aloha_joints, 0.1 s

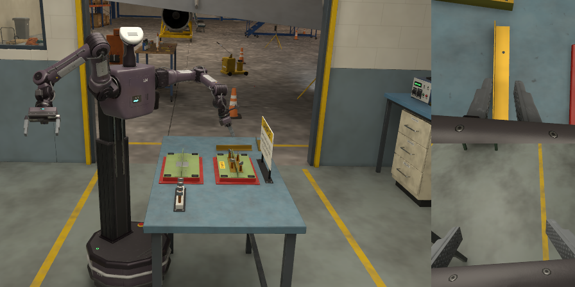R joints 148 20 79 123 70 -13 -26, 227 -671 316, 59 -54 -60, -67 -74 1, 110. L joints 91 81 -101 112 -71 -26 -25, 468 430 102, 33 26 -91, 60 -80 -1, 28. Torso joints 775. Base. Camera 1780 -1650 853, -54 78 -31, 82 58 3
[1.592, 1.406, -1.762, 1.954, -1.243, -0.460, -0.428, 0.26, 2.585, 0.348, 1.376, 2.140, 1.216, -0.225, -0.462, 1.00, 0.775, 0.000, 0.000, 0.000]

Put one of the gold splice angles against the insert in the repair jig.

[1.559, 1.423, -1.775, 1.922, -1.178, -0.494, -0.431, 0.26, 2.585, 0.349, 1.376, 2.140, 1.216, -0.225, -0.462, 1.00, 0.775, 0.000, 0.000, 0.000]
